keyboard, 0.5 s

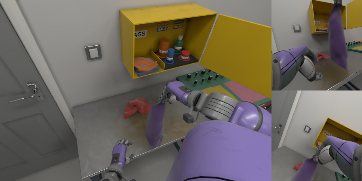R 120 432 388, -32 89 32, -35 -42 84, 0, tips 14 43 124, 22 50 126, 4 51 127, -13 47 121. L -10 691 293, 42 77 48, 23 43 -88, 40, tips 15 -19 124, 21 -74 125, 4 -74 125, -13 -75 122. Base. Camera 824, 1 70 71, 100 -2 0

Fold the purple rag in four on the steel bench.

L> x1
